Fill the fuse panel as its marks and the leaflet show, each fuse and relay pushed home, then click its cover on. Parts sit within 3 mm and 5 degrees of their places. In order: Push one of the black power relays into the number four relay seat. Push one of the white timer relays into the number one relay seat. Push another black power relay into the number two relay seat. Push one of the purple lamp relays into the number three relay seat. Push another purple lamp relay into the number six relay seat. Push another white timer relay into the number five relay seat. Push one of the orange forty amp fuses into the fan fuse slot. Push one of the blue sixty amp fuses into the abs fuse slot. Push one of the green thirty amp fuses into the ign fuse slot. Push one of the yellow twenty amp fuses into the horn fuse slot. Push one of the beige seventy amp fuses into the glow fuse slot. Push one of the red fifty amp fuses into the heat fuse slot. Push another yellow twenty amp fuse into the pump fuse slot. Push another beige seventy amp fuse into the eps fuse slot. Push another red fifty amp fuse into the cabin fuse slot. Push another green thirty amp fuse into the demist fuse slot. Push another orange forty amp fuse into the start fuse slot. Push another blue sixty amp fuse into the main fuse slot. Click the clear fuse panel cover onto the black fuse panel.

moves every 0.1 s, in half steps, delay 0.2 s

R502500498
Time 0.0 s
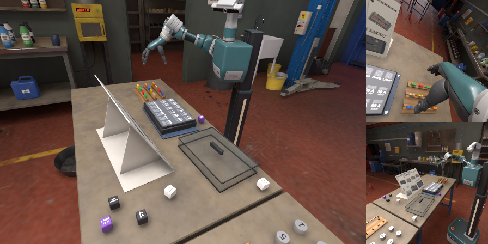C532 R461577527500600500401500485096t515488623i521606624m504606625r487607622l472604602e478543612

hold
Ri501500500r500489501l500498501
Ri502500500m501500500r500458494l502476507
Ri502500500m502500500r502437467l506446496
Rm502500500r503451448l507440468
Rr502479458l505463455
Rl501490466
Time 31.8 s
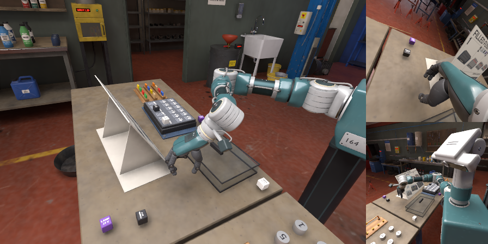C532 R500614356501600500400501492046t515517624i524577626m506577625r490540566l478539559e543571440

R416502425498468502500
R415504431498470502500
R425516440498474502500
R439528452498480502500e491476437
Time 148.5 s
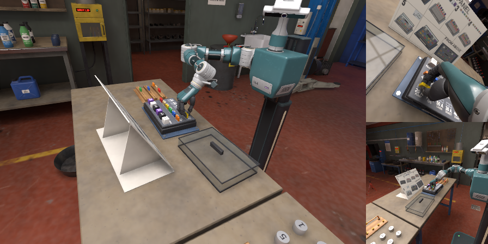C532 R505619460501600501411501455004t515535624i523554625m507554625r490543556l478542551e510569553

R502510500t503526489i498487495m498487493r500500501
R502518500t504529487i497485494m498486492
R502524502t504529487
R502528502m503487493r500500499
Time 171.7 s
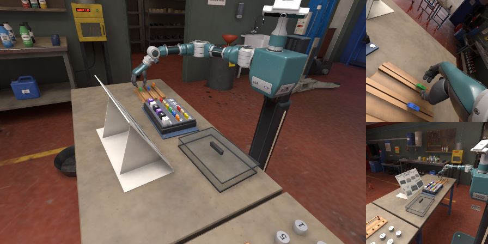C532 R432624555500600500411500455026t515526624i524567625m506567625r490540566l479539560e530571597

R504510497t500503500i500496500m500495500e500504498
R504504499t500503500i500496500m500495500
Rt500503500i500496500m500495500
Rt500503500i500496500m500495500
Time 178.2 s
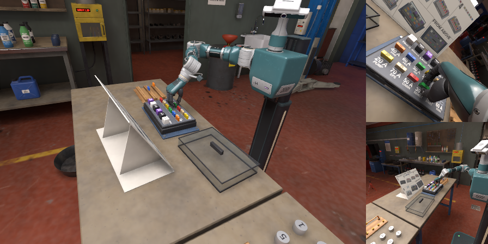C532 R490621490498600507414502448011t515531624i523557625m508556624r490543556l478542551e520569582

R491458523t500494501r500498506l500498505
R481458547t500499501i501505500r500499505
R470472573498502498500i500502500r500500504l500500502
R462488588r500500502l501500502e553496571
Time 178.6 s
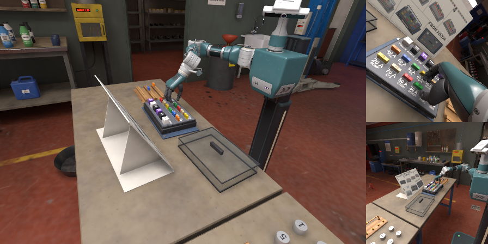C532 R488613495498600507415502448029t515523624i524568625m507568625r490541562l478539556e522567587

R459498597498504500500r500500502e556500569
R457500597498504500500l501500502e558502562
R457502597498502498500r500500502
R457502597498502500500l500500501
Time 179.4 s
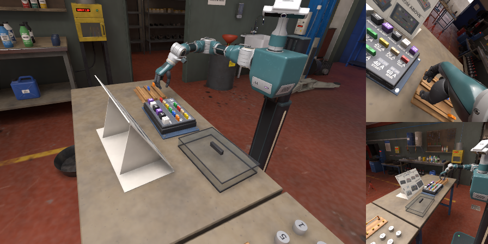C532 R469613537499600503412501452029t515525624i524569625m507569625r490541566l479539559e544567610

R460500599498502500500
R457502597498504500500
R457504597
R459506595498502500500
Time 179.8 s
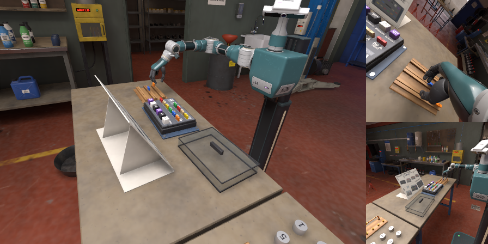C532 R459614561500600501411501454029t515525624i524569625m507569625r490541566l479539559e550568614

R464514584498502500500
R471526567
R485532538500502502500
R496530515
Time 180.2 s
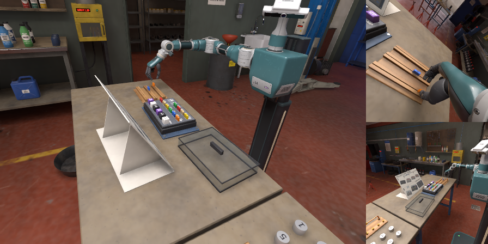C532 R451617577500600500411500454029t515525624i524569625m507569625r490541566l479539559e550568614

R503518504
hold
hold
hold
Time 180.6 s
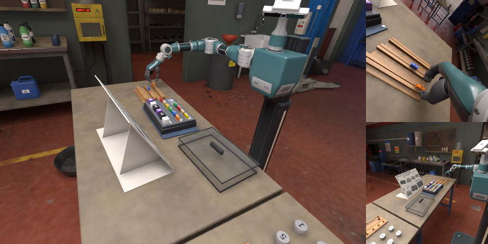C532 R451621579499600500411500455029t515525624i524569625m507569625r490541566l479539559e551568614

R504514499t500505500i500495500m499496501
R504528499500498500500
R504530499t500505500i500495500m500495500
R504524497t500505500i500495500m500494500
R504514497500500500500t500504500i500495500m500494500
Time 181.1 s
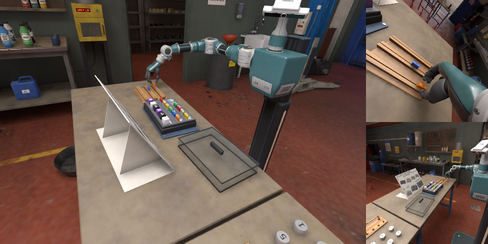C532 R451626579500600500411500454021t515529624i524564625m506565626r490541566l479539559e550568614

Rt500505500i500495500m500495500
Rt500505500i500495500m500494500
Rt500505500i500495500m500494500
Rt500501500i500494500m500494500
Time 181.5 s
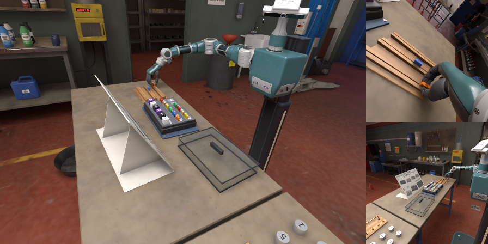C532 R451628579500600500411500454009t515534625i524558626m506558626r490541566l479539559e550569614

Rt500505498i500498499m500498498r500500499
Rt501511496i499497498m500497497r500500497l500501498
R504496499t501517494i498495497m499495496l501500497
R504482499m499493497r500500497l501501497
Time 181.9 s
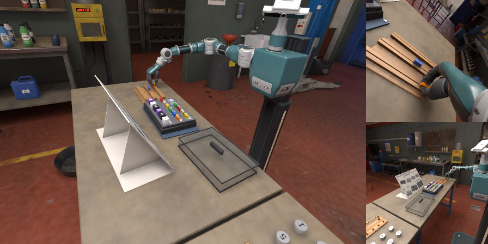C532 R451628579500600500411500454006t515535625i524555626m507555626r490541566l479539559e550569614

R502464498i499493497r500500497l501501498
R503444493r500500497l501500498
R508428485r500500497l500500498
R521426461
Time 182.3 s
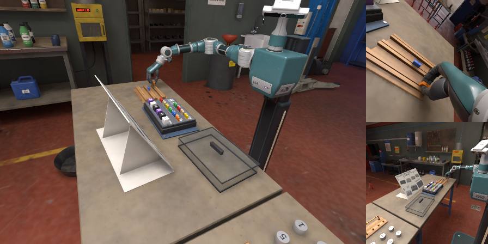C532 R451623579500600500411500454004t515537624i524556625m506556626r490541562l479540556e551568614

R533436435r500501497l500500498
R540458413
R545482405r500501497l500501498
R546496400
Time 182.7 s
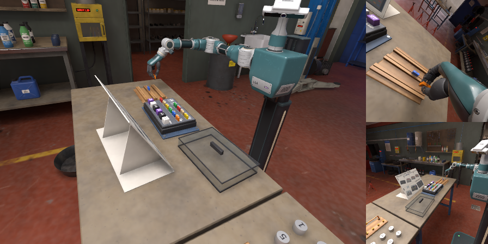C532 R455609569499600500411500454004t515537624i524556625m506556626r490541558l479540553e551567615

R546500400
R546498402t502514495r499501499l500501499
R546498402
R548500402498500498500
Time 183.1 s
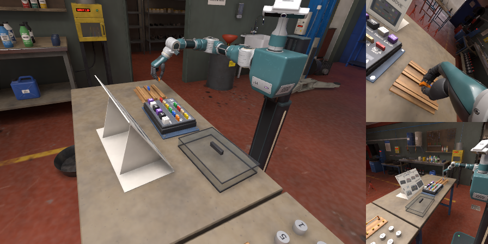C532 R466608545500600500411500454004t515537624i524556625m506556626r490542556l478541551e548568613

R546500400
R546498400
R546500402
R546500402
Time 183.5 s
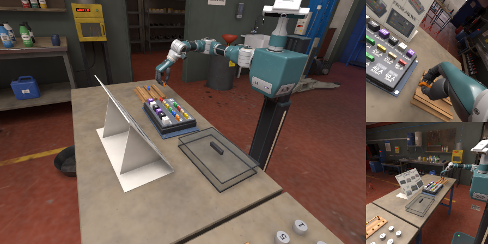C532 R475608524500600499411500454004t515537624i524556625m506556626r489543556l478542551e539569606

R547504404
R539518420
R530532439
R519536467e483472482
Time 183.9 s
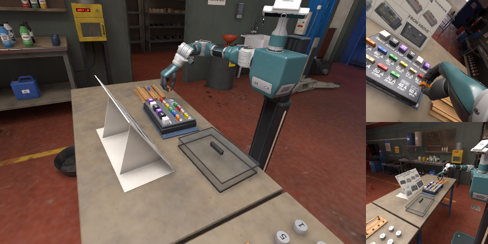C532 R484610504500600499411500454004t515537624i524556625m506556626r489543556l478542551e528571595

R510534488e496464499
R502516500e503486504
R502508502e500500502
hold
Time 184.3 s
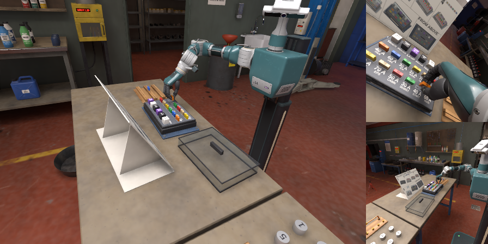C532 R486617499500600499411500454004t515537624i524556625m506556626r489543556l478542551e526568593

hold
R504500499501500504500
R506502499499500508500
R506502499499500508500
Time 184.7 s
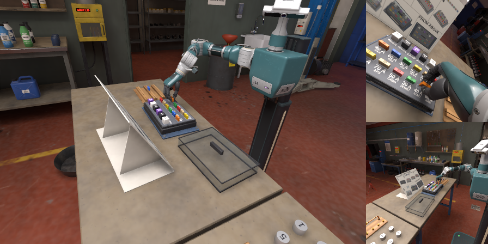C532 R486617500500600499411500454004t515537624i524556625m506556626r489543556l478542551e526568593

R506502499501500508500
R504504499i498493498m500492496r500501500
R504506497
R502508498
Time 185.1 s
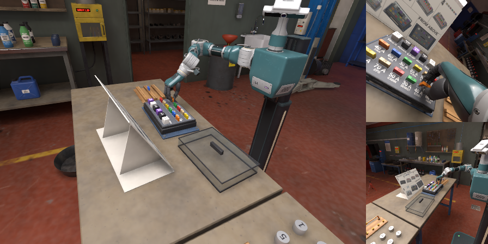C532 R487618500494600500411495454004t515537624i524556625m506556626r489543556l478542551e527568593

R502508500
R502506500
hold
hold
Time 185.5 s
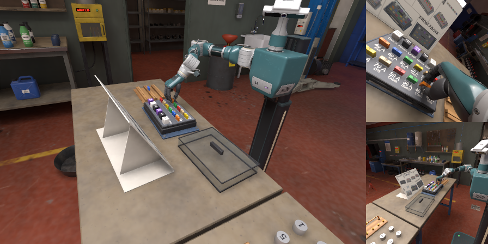C532 R486619499494600500411494454004t516537624i524556625m507556625r490543556l478542551e527569593

hold
R504510499t503521492i498489495m498489494
R504518499t504529487i497485493m498485492
R504524499
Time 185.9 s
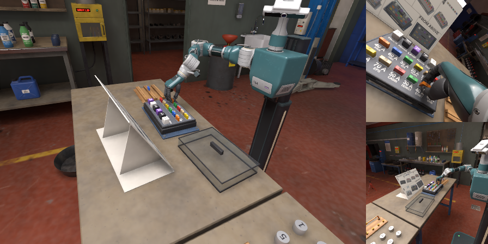C532 R486619499494600499411494454004t516537624i524556625m507556625r490543556l478542551e527569593

R502524502i497486494
R502522502
hold
hold
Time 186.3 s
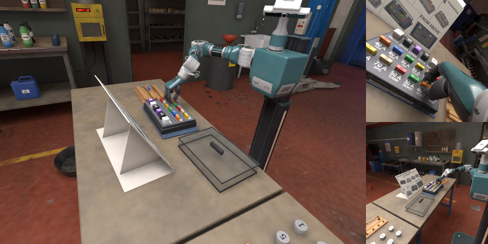C532 R486622499494600499411494454003t515537624i524555625m505555625r490543556l478542551e527570593

R504506499t502515494i498493497m500493496
R504500499t500499500i500499500m500499500
Ri500501500m500501500
Rt500499500i500501500m500501500
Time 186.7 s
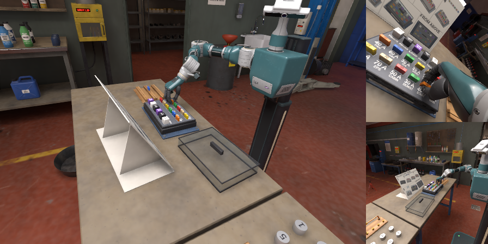C532 R486622499494600499411494454005t515536624i523556625m505556625r490543556l478542551e527570593

Rt500499500i500502500m500502500
R504496499t500498500i500503500m500503500
R502482500t500491500i500509500m500510500r500498503l500499503
R500466502t500490500i500510500m500511500r500499503
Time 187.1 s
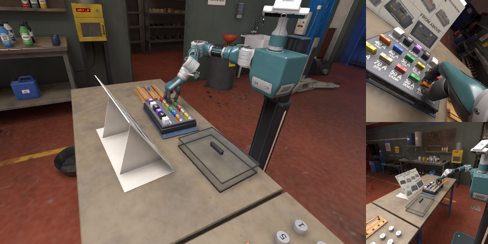C532 R487622499494600500411495454009t515534624i524558625m505558625r490543556l478542551e526570593

R488454518t500493500i500508500m501508500r500498506l501498506
R475450538r500499504l501499503
R459466563500500498500r500500504l500500503
R445486581r500500502l500500502
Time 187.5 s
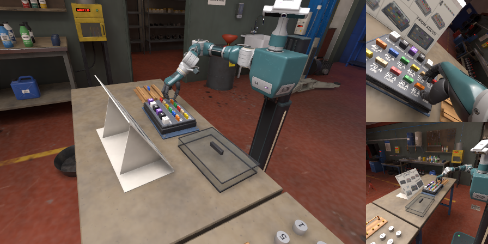C532 R484614504494600500411495455029t515525624i524568625m506569625r490541562l478540556e529568596

R440500589500500498500r500500502
R440502589500502498500r500500502l501500501
R440502588502502498500r500500502l501500501
R438502588
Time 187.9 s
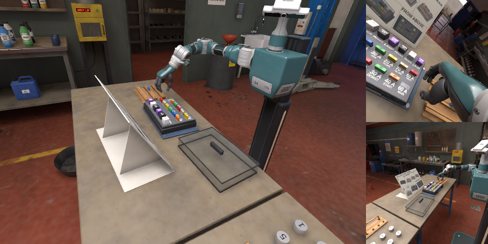C532 R469612525497600500411497455029t515524624i524569625m506569625r490541565l478540558e538568605

R438502588500500498500r500499501
R440502589500500498500l500499501
R440502589
R442506587502502500500
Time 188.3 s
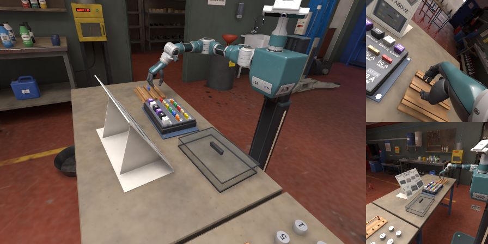C532 R456613545499600500411499455029t515524624i524569625m506569625r490540566l479539559e542568608

R448518576
R458528561500500500500
R477534536500500500500
R494532515
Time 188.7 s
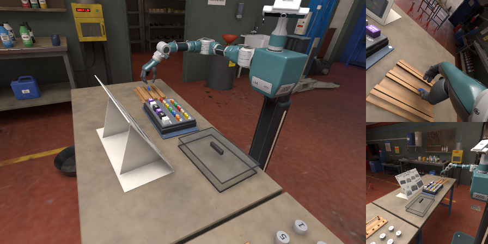C532 R446617559500600500411500455029t515524624i524569625m506569625r490540566l478539560e541569608

R502518502
R504504499
hold
hold
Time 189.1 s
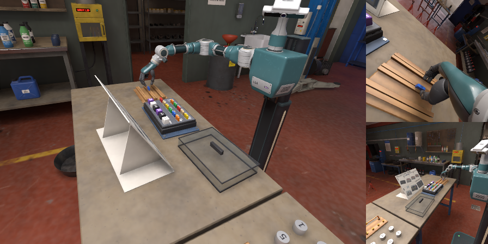C532 R444622561500600500411500455029t515524624i524569625m506569625r490540566l478539560e541570607

R504512497t500505500i500496500m500495500
R504524497
R504528499i500496500m500495500
R504524499t500504500i500496500m500495500
R504514499i500496500m500495500
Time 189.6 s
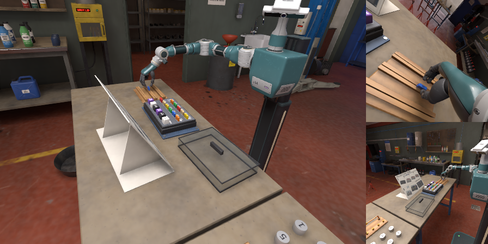C532 R444625561500600500410500455021t515529624i524565625m506565625r490540566l478539560e540570607

Rt500504500i500496500m500495500
Rt500504500i500495500m500495500
Rt500504500i500495500m500495500
Rt500504500i500495500m500495500
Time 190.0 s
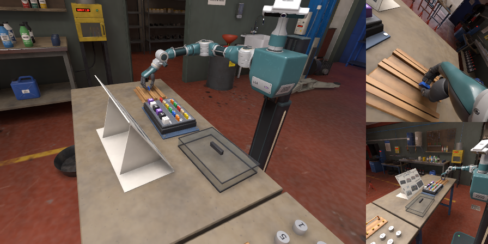C532 R444628561499600500410500455012t515533624i524560625m506558625r490540566l478539560e540571607

Rt501500500i500495500m500499500
Rt500502500i500499500m500498499
R504496497t501508497i499498498m500496497r500500498l501501499
R504484497t501514496i499496498m499493497r500500497l501500497
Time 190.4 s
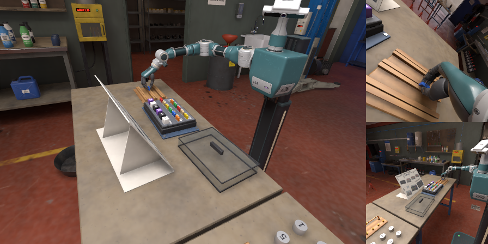C532 R444628561499600500410500455007t515534625i524555626m506556626r490540566l478539560e540571607

R504466497t502515495i499494498m499493497r500500497l501500497
R505444495r500500497l501500497
R510428488t501514495i498493497m500492496r500500497l501500497
R525426466r500500497
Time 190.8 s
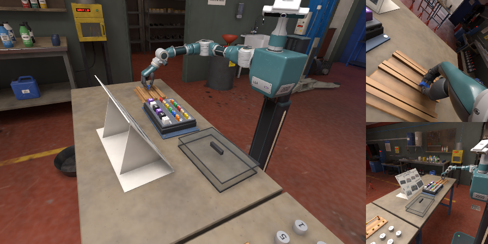C532 R445623561500600500410500455004t515536624i524556625m506555626r490540563l479539557e541570608

R544436441r500500497l500500498
R558460425
R563482416r500501497l500501498
R564496414
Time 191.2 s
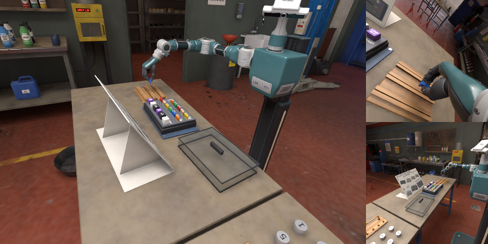C532 R451609552499600500410499456004t515536624i523556625m507555625r490540560l479539554e542568608

R564498412
R564498412r500501499l500501499
R566500412e477496483
R566500412e473496478
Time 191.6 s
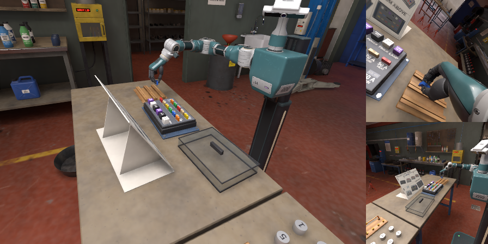C532 R464608533499600500410499456004t515536624i523556625m507555625r490541557l479540552e539569606

R563502416r499501499l500501499e470500472
R554518429e472504472
R543532445
R524536470
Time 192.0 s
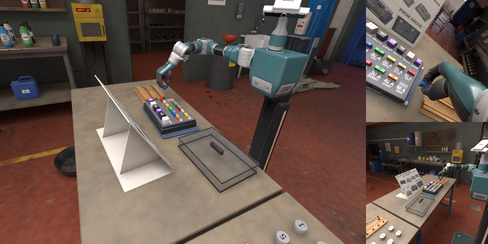C532 R477609515499600500410499456004t515536624i523556625m507555625r490542556l478542551e533568601

R511534490
R504520499
R502506500498500500500
hold
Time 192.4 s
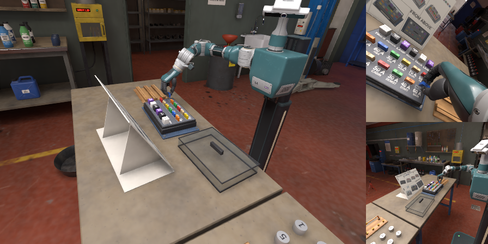C532 R481616509499600500410500456004t515536624i523556625m507555625r490542556l478542551e532570599

R502498500500500500500
hold
R504500497500496502500
R504502497501494504500
R504502499503492504500
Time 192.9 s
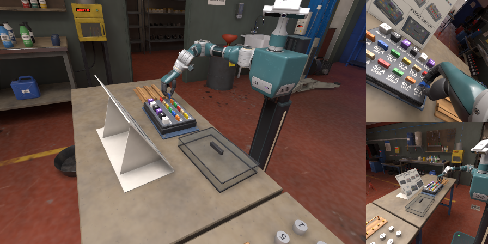C532 R481617509499600500411499455004t515536624i523556625m507555625r490542556l478542551e532570599

R504502499503492504500
R504504499
R504506499
R502508500
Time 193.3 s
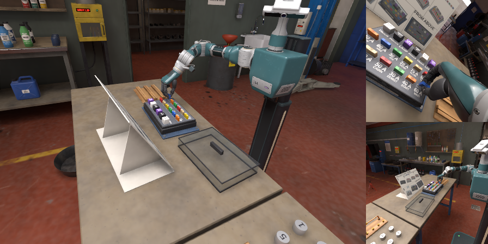C532 R481618509497600501413498450004t515536624i523556625m507555625r490542556l478542551e532570600

R502508500
hold
R504504499t500513495i499494498r500501500
hold
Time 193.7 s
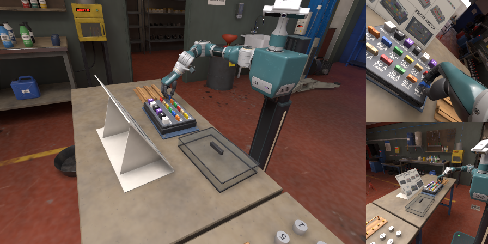C532 R481619509497600501413497450004t515536624i523556625m507555625r490542556l478542551e532571600

hold
R502510500t501517495i499493498m499491496
R502516500t502526489i498488495m498487493l500500501
R504522499t503529487i497487494m498485492
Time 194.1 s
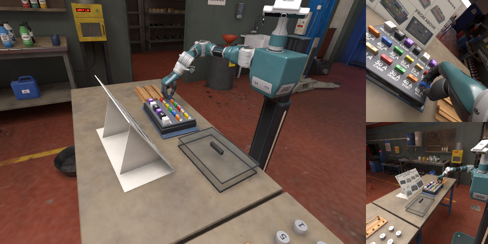C532 R481619509496600501413497450004t515536624i523556625m507555625r490543556l478542551e532571600

R504524499i497486494
R504524501l501500500
R502520502
hold
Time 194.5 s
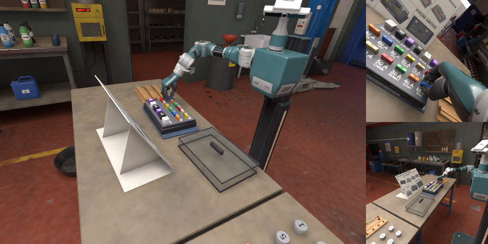C532 R481622509496600500413497450003t514537624i523555625m503554625r490543556l478542551e532572600

hold
R502506502t502515495i499493498m502492497
R502500502t500501500i499500500m500499500
Rt500499500i500501500m499501500
Rt500499499i500501499m499501499
R504500499t500499499i500502499m499502499
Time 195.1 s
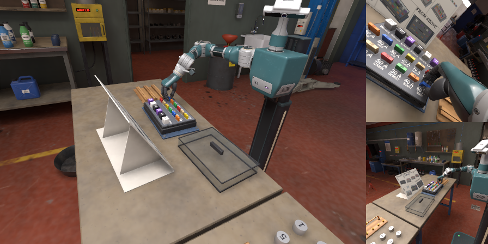C532 R481622509497600500413497450005t514535624i523556625m503555626r490543556l478542551e532572600

R504496499t500498500i500503500m500503500
R504484497t500492500i500509500m501510500r500499502l500498502
R503468495t500490501i500511501m502512501r501497504l500499503
R510452484m502509500r500498506l500498506
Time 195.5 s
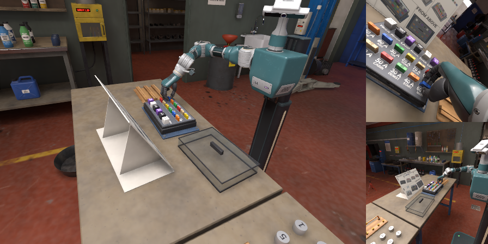C532 R481621510497600501413498451011t514533624i523559625m502558625r490543556l478542551e532571600

R517446467m503504500
R532462441m502502500l500500503e466488462
R543482417t501499500r500500502l501500502
R549496406r500500502
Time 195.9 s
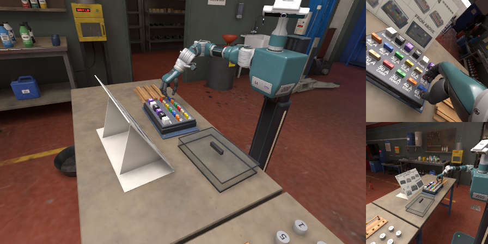C532 R484612505497600500413497451030t514524625i523569625m505569625r490540563l478539557e528569595

R551502404500498498500r500500502
R551502406r500500502l500500501
R549502406e459500409
R549504406e464498404
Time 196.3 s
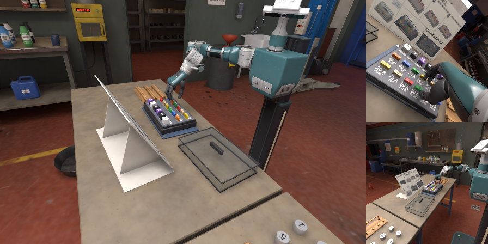C532 R494611484498600501414498450031t515524624i523569626m506570625r490540565l479539559e517570577

R551504406e470502403
R549502406e477500396
R549502406500498498500
R549502406
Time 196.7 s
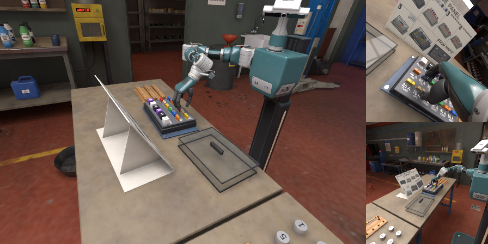C532 R504612464498600500414498450031t515524624i523569626m506570625r490540566l478539560e510570555

R551502406
R551504408e505502398
R549504406e512496399
R549504406
